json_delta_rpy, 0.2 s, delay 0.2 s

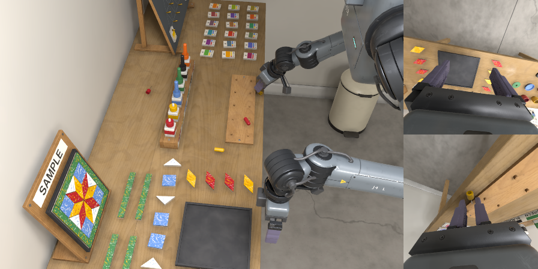R 241 -411 37, 32 -30 -90, 68 73 0, 22. L 220 290 209, 0 0 -100, 0 100 0, 94. Base. Camera 335 842 1119, 7 -67 -74, -99 -11 0

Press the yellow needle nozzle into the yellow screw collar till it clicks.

{"right": {"position": {"x": 0.1, "y": 0.0, "z": -5.9}}}
